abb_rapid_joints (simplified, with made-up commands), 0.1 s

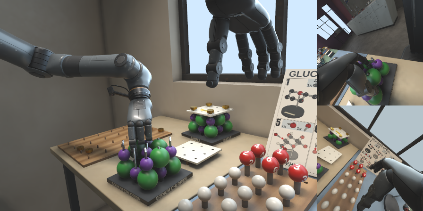R joints -6 135 -15 134 65 -21 72, 502 -340 292, 0 0 -100, 100 0 0, 96, tips 17 -13 122, 29 106 123, 6 107 125, -18 107 121. L joints 53 32 -64 90 94 -69 -65, 474 -37 88, 0 0 -100, 52 85 0, 37, tips 17 -10 124, 27 -82 125, 6 -44 70, -13 -41 63. Torso joints 736. Base. Camera 174 -570 329, 57 80 -20, 80 -59 -8
T_ROB_R: MoveAbsJ [-5.5,134.5,-14.8,133.7,64.5,-21.1,72.1], v10, fine, tool0;
T_ROB_R: g_MoveTo 96.0;
T_ROB_R: Set_thumb [16.8,-12.7,121.9];
T_ROB_R: Set_index [29.1,106.0,123.5];
T_ROB_R: Set_middle [5.6,107.0,124.6];
T_ROB_R: Set_ring [-18.0,106.8,121.1];
T_ROB_L: MoveAbsJ [53.0,31.6,-63.7,90.4,93.8,-69.0,-64.6], v10, fine, tool0;
T_ROB_L: g_MoveTo 36.6;
T_ROB_L: Set_thumb [16.5,-10.0,123.7];
T_ROB_L: Set_index [26.8,-82.3,125.3];
T_ROB_L: Set_middle [5.6,-43.9,70.3];
T_ROB_L: Set_ring [-13.2,-40.7,63.1];
Set_torso [735.8];
Set_base [0.0,0.0,0.0];

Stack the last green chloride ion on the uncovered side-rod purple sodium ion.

T_ROB_L: MoveAbsJ [54.0,33.6,-61.8,92.7,95.3,-71.0,-63.4], v150, fine, tool0;
T_ROB_L: Set_thumb [16.5,-9.8,123.7];
T_ROB_L: Set_index [26.8,-82.8,125.3];
T_ROB_L: Set_middle [5.6,-44.0,74.2];
T_ROB_L: Set_ring [-13.3,-40.0,66.2];
Set_base [0.1,0.1,0.0];
